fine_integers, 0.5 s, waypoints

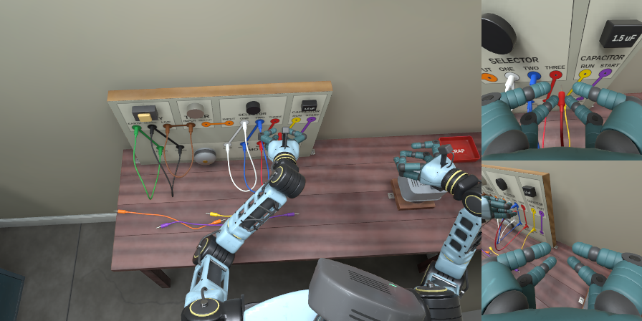R 470 -291 1140, 79 45 -43, 50 -87 0, 25, tips 19 -21 109, 19 21 110, -19 17 131, -19 -16 131. L 587 17 1076, 89 -7 -45, -7 -100 1, 25, tips 19 20 109, 19 -21 109, -19 -12 133, -19 12 132. Base. Camera 29 167 1996, 46 -3 -89, -6 -100 0
46958,-29100,114008,-23614,-6268,-14972,2492,1857,-2059,10922,1857,2053,10954,-1857,1656,13111,-1857,-1649,13092,58673,1698,107558,26331,-916,16306,2530,1856,2042,10945,1857,-2108,10939,-1857,-1185,13259,-1857,1206,13244,0,0,0

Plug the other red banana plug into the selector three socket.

47003,-29113,113975,-23642,-6314,-14939,2515,1857,-2103,10894,1857,2049,10969,-1857,1664,13106,-1857,-1671,13155,60526,2699,107164,26595,-431,16343,2440,1856,1988,10876,1857,-2126,10950,-1957,-486,12940,-1957,535,13036,1,29,0
